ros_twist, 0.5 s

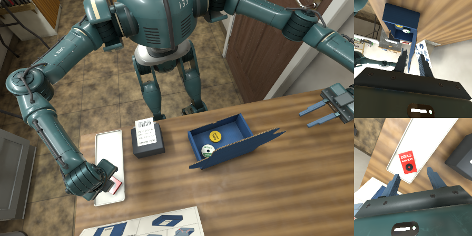R 521 -374 911, -17 -12 -98, -62 79 1, 71. L 579 313 1006, 0 -86 -51, 100 0 0, 31. Base. Camera 691 -132 1544, -44 9 -90, 32 94 -6

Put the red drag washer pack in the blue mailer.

right_twist: {linear: {x: -0.004, y: -0.045, z: -0.064}, angular: {x: 0.00, y: 0.00, z: 0.00}}
right_gripper: {position: 0.071}
left_twist: {linear: {x: 0.000, y: 0.000, z: 0.000}, angular: {x: 0.00, y: 0.00, z: 0.00}}
left_gripper: {position: 0.031}
cmd_vel: {linear: {x: 0.000, y: 0.000}, angular: {z: 0.000}}
